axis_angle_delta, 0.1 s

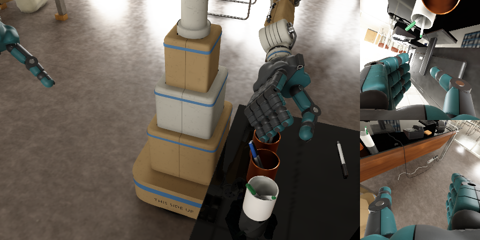R 592 -314 247, 54 55 -64, 78 -61 13, 156, tips 0 -96 181, 43 93 184, 14 93 184, -14 93 184, -43 93 184. L 496 391 248, 89 30 -34, -41 85 -33, 55, tips 0 42 180, 43 -39 183, 14 -39 183, -14 -39 183, -43 -39 183. Camera 1067 342 744, -69 -26 -68, -35 94 0

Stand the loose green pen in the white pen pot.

done
